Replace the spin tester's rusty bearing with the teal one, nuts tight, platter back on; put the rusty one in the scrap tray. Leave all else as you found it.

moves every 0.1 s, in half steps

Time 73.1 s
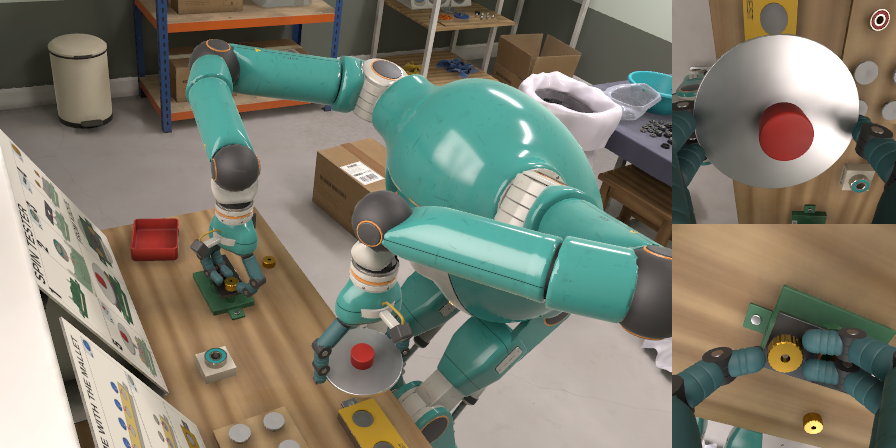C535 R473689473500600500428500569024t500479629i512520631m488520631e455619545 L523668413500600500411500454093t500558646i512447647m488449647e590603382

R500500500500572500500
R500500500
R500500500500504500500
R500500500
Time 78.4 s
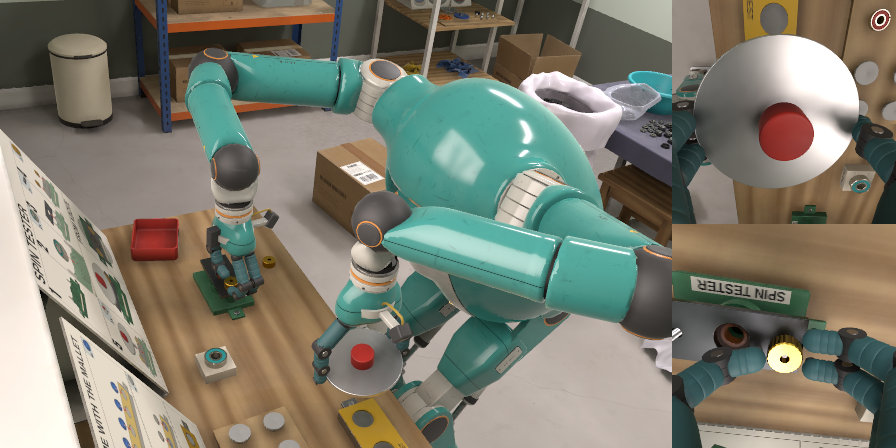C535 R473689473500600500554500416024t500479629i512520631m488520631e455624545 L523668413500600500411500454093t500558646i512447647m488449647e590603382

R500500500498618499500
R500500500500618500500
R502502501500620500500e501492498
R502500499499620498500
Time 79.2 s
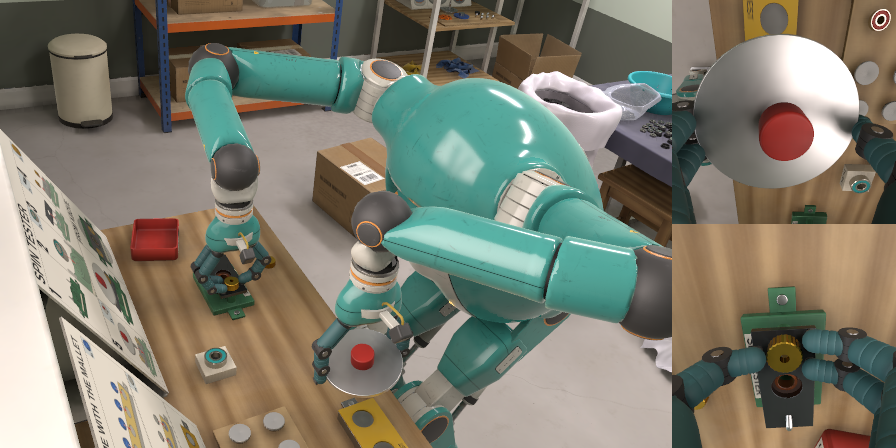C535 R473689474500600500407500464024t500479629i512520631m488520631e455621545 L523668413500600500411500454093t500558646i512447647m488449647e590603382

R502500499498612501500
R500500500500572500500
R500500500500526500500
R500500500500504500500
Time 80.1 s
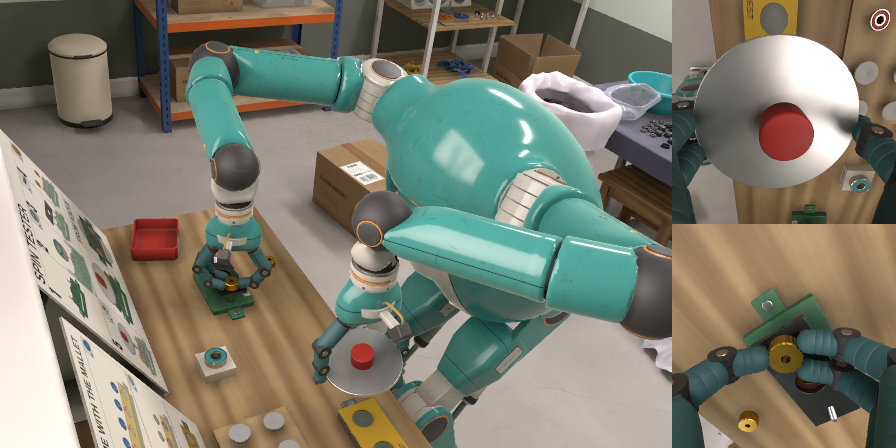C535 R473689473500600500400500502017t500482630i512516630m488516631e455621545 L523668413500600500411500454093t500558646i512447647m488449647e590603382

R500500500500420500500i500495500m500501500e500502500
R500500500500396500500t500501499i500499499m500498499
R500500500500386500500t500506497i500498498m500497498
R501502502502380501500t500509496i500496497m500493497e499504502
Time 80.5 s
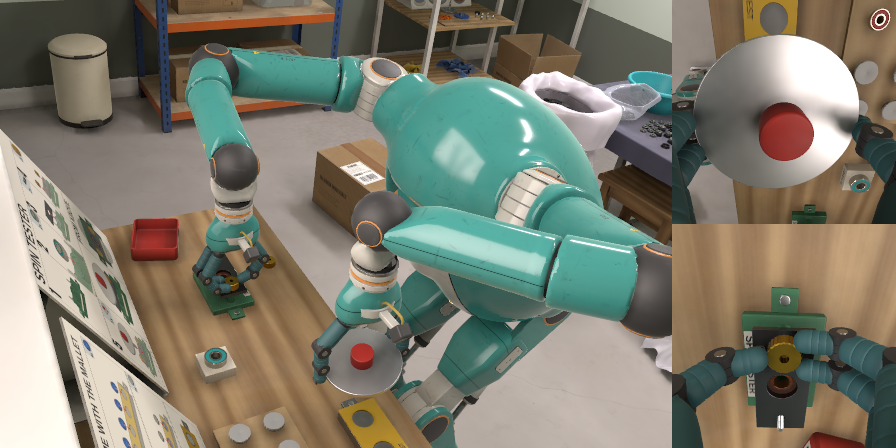C535 R473689473500600500423500437017t500481629i512515630m488516631e455622546 L523668413500600500411500454093t500558646i512447647m488449647e590602382

R500500500502378501500t500509495i500495497m500493496
R500500500502380499500t500509496i500493497m500491496
R500500500500380500500e499506502
R500500500500378500500
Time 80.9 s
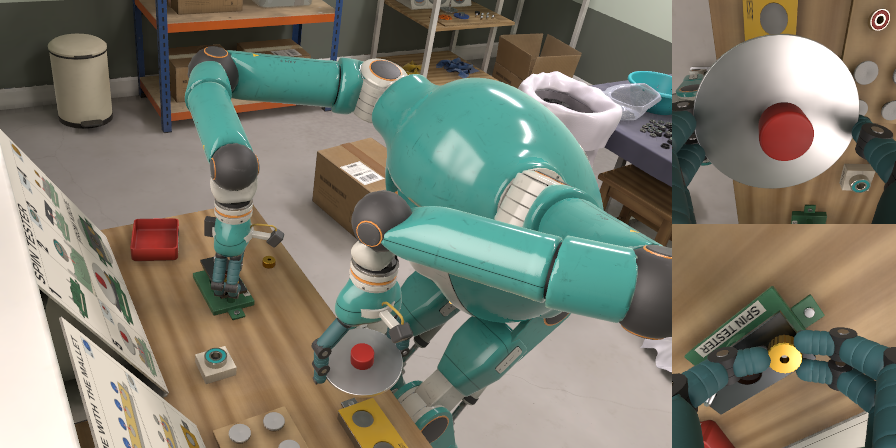C535 R473689474500600500501500400016t500482629i512515630m488516631e455623546 L523668413500600500411500454093t500558646i512447647m488449647e590603382

R500500500502380501500e500500500
R500500500502382501500
R500500500502378499500
R500500500502378499500e500502500
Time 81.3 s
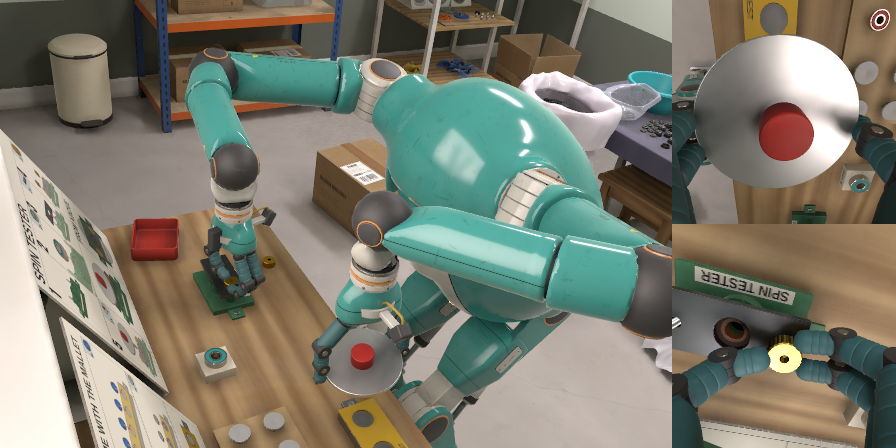C535 R473689473500600500579500438016t500482629i512515630m488515631e455624546 L523668413500600500411500454093t500558646i512447647m488449647e590603382

R500500500501380502500
R500500500501380502500
R499500498502380499500
R499500498502380501500e499504498
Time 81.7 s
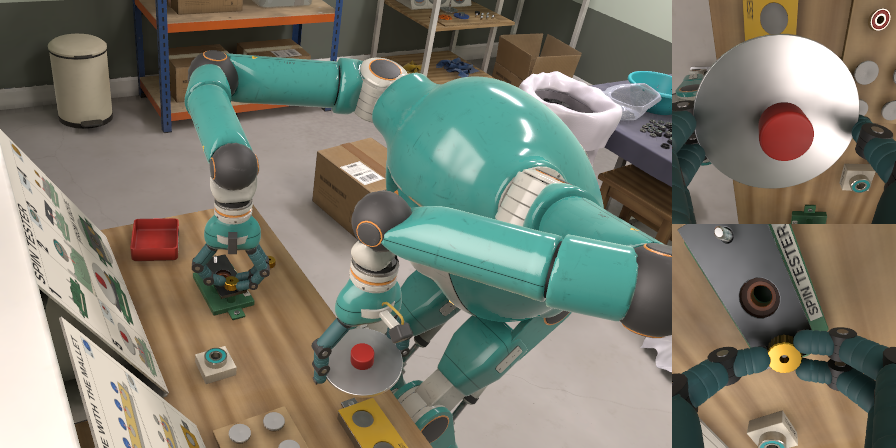C535 R473689473501600500598499522016t500482629i512515630m488515631e455625545 L523668413500600500411500454093t500558646i512447647m488449647e590602382

R499500498501380502500
R500498500500380500500e500498500
R500498500500382500500
R500496500500380500500
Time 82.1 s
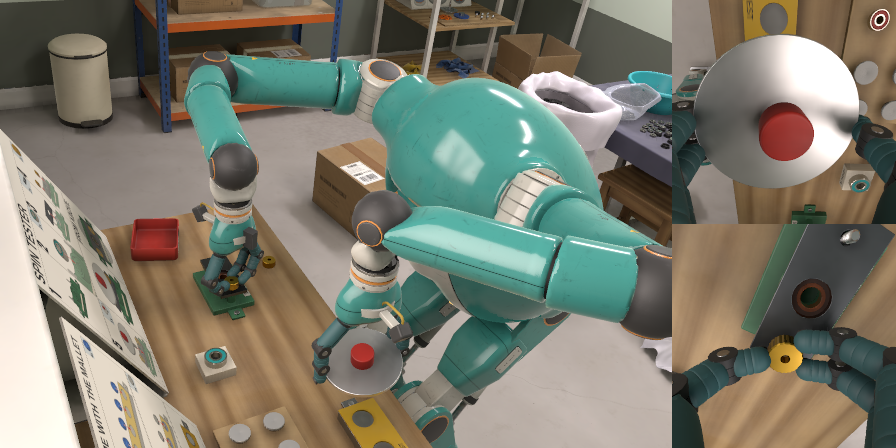C535 R473689473500600500544500590016t500483629i512515631m488516631e455626545 L523668413500600500411500454093t500558646i512447647m488449647e590603382

R502496499501388502500e500500500
R500498500501430502500
R500498500500474500500
Rt500507497i500494497m500492496
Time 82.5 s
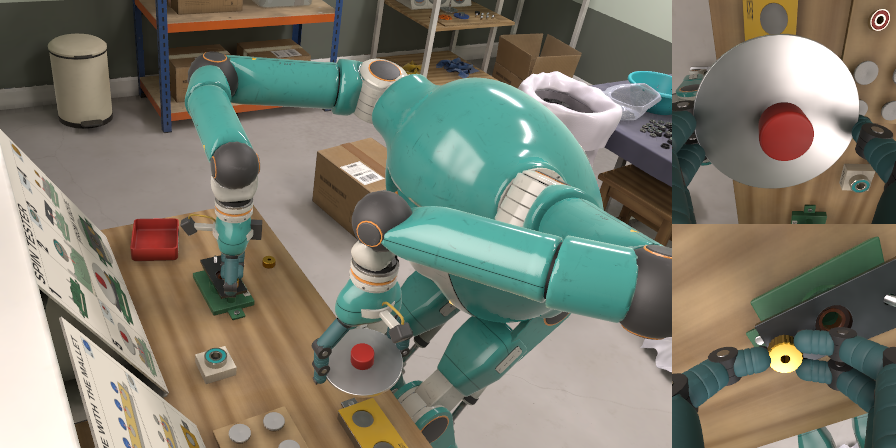C535 R473688473500600500492500600016t500483629i512515631m488516631e455626545 L523668413500600500411500454093t500558646i512447647m488449647e590603382

Rt500505497i500495497m500493496
R500496500
R500484500
R505470503500506500500t500505498
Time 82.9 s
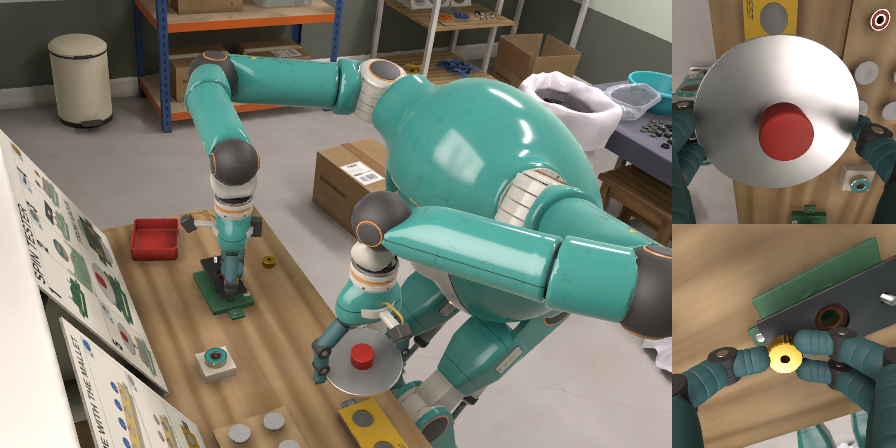C535 R473686473500600500492500600016t500482629i512515630m488515631e455625545 L523668413500600500411500454093t500558646i512447647m488449647e590603382

R523474514500532500500
R545488525500562500500
R559498533500582500500t500506497e500486508
R566502535500592500500t500507497i500494497m500492496e499484511
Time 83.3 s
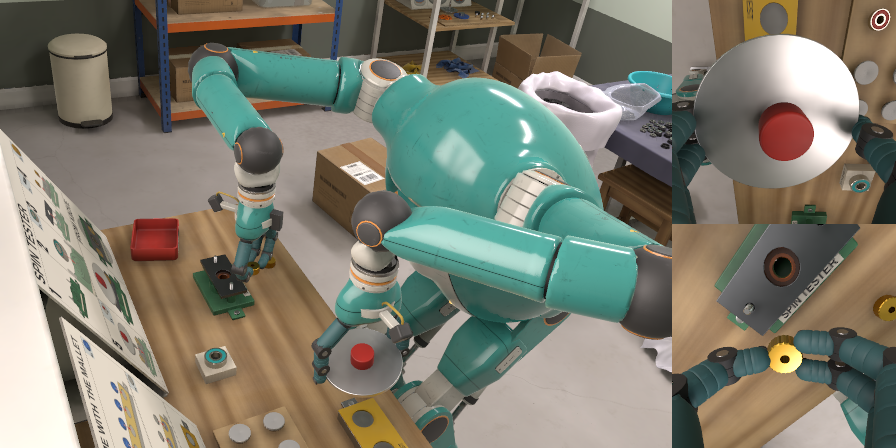C535 R483684479500600500539500592016t500482629i512515630m488515631e455622547 L523668413500600500411500454093t500558646i512447647m488449647e590603382

R567506537499598498500t500508497e501490504
R564512534499594498500t500508496i500493496m500491495e500498500
R551530527500574500500e499508496
R537548519500548500500
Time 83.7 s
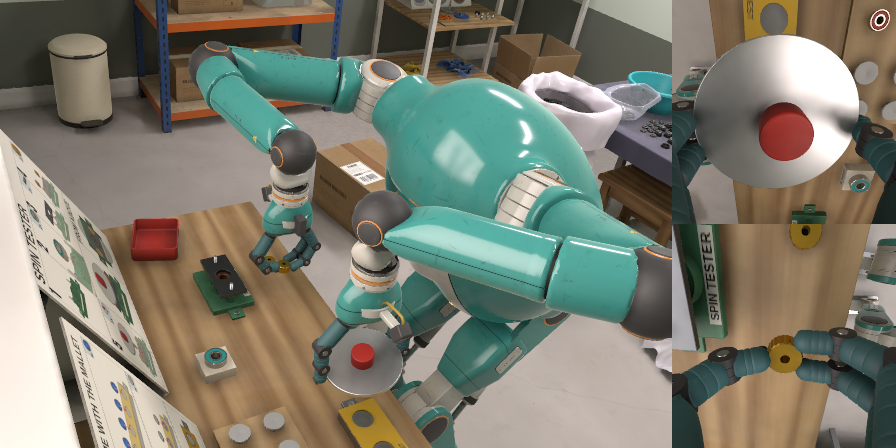C535 R495688485499600500584501553016t500482629i512515630m488515631e455622547 L523667413500600500411500454093t500558646i512447647m488449647e590603382

R519558509499524498500
R506558505t500507497i500494497m500492496
R500542500t500505498i500495497m500493496
R500528500500500500500
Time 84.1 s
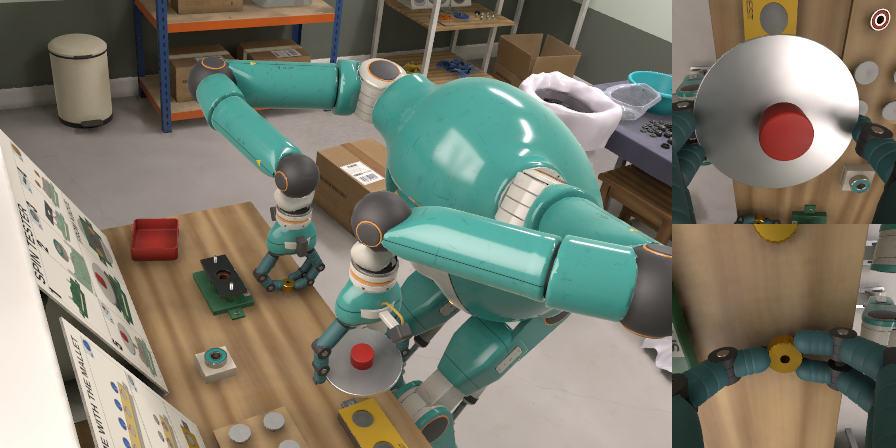C535 R497699486500600500588500548016t500482629i512515630m488515631e454628546 L523668413500600500411500454093t500558646i512447647m488449647e590602382

R500514500
hold
Rt500506498
Rt500507497i500495497m500492496
Rt500506498i500496498m500494497
Rt500502499i500498499m500498499
R498500501t500499500i500501500m500501500
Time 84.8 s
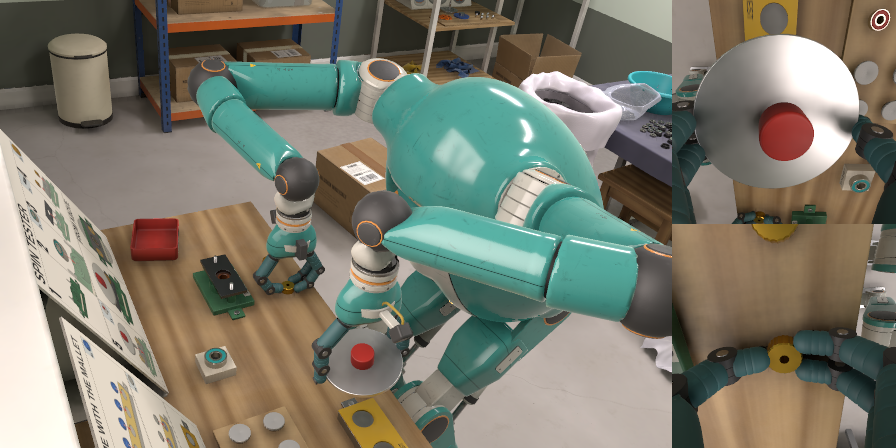C535 R497700486500600500588500548016t500482629i512515630m488515630e454630546 L523668413500600500411500454093t500558646i512447647m488449647e590602382

Rt500498500i500502500m500502500
R500500500t500496500i500504500m500504500
Rt500495500i500505500m500505500
Rt500488501i500513500m500513500
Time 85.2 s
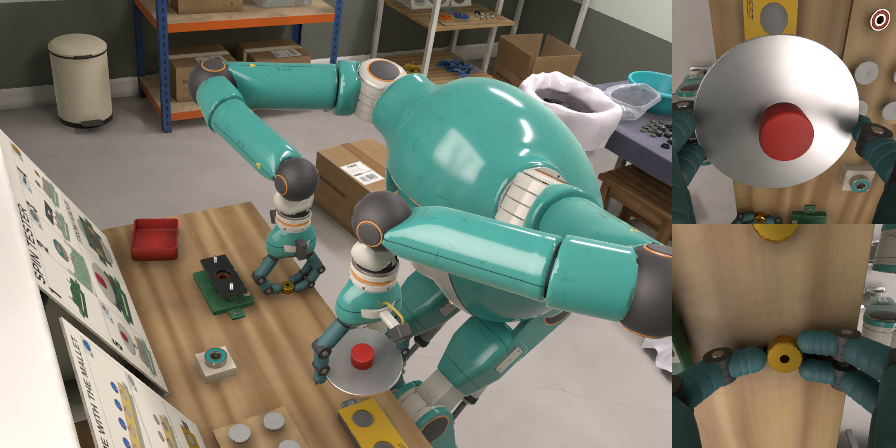C535 R497700486500600500588500548023t500478629i512518630m488519631e454630546 L523668413500600500411500454093t500558646i512447647m488449647e590602382

Rt500486504i500517504m500516504
Rt500488504
hold
Ri500504502m500505502
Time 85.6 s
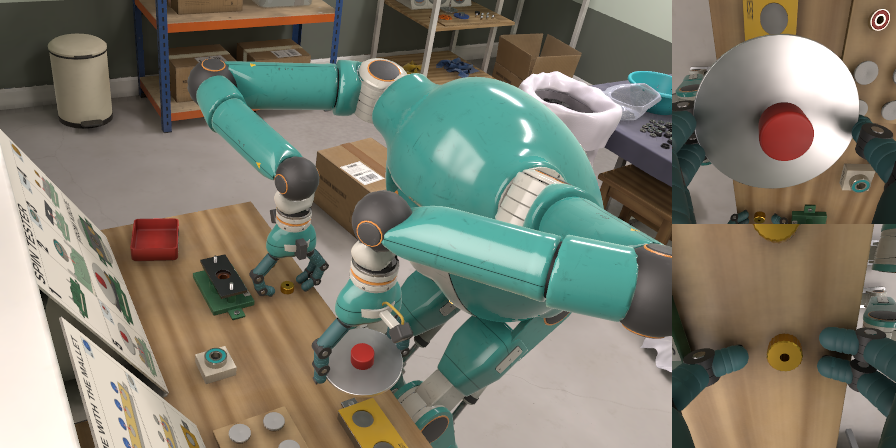C535 R497699486500600500588500548050t500465633i512533633m488532634e454629546 L523668413500600500411500454093t500558646i512447647m488449647e590602382

Rt500498501i500503502m500504502
R500502500i500503502m500505502
Ri500504502
R501502502t500499500
R501500502m500504501
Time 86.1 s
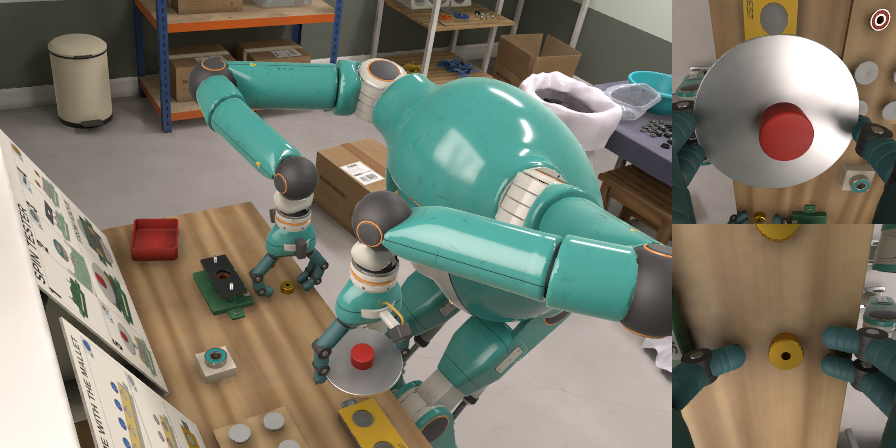C535 R497699486500600500588500548054t500464634i512534635m488535635e454629546 L523668413500600500411500454093t500558646i512447647m488449647e590602382

R501494502
R501470502t500501500
R498446501i500500499m500499500
R487428498i500499499m500498499
